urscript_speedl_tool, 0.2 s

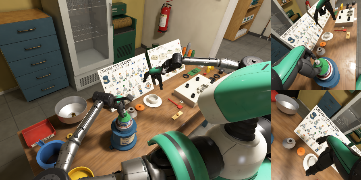R 141 603 788, 0 100 0, -81 0 59, 96, tips 15 -12 123, 23 106 124, 6 106 126, -10 40 66, -21 39 60. L -27 622 565, 26 96 -2, -8 0 -100, 14, tips 15 -26 124, 16 -65 125, 7 -45 63, -10 -43 56, -22 -42 51. Camera 1586, 4 64 77, 100 -6 0

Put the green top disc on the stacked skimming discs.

speedl(in_tool([0.000, 0.000, 0.000, 0.00, 0.00, 0.00]), a=5) # right
rq_move(0) # right
set_thumb([0.000, 0.000, 0.000]) # right
set_index([0.000, 0.000, 0.000]) # right
set_middle([0.000, 0.000, 0.000]) # right
set_ring([0.000, 0.000, 0.000]) # right
set_little([0.000, 0.000, 0.000]) # right
speedl(in_tool([0.000, 0.000, 0.000, 0.00, 0.00, 0.00]), a=5) # left
rq_move(255) # left
set_thumb([0.000, 0.000, 0.000]) # left
set_index([-0.002, -0.006, 0.003]) # left
set_middle([0.000, 0.000, 0.000]) # left
set_ring([0.000, 0.000, 0.000]) # left
set_little([0.000, 0.000, 0.000]) # left
